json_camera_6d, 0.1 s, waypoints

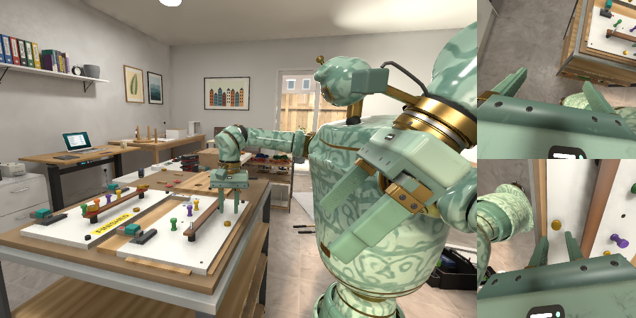R -30 154 720, -2 98 19, -100 -2 -1, 33. L 116 72 275, -59 75 30, 26 -18 95, 110. Base. Camera 376, 2 -98 -20
{"right": {"position": [-0.030, 0.154, 0.720], "rotation": [0.006, 0.194, -0.981, -1.000, -0.021, -0.010], "gripper": 0.033}, "left": {"position": [0.116, 0.072, 0.275], "rotation": [-0.769, -0.633, 0.089, 0.256, -0.177, 0.950], "gripper": 0.110}, "base": [0.000, 0.000, 0.000]}

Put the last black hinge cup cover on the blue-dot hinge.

{"right": {"position": [-0.019, 0.127, 0.788], "rotation": [-0.211, 0.183, -0.960, -0.977, -0.064, 0.202], "gripper": 0.033}, "left": {"position": [0.115, 0.072, 0.275], "rotation": [-0.776, -0.625, 0.091, 0.256, -0.179, 0.950], "gripper": 0.110}, "base": [0.000, 0.000, 0.000]}
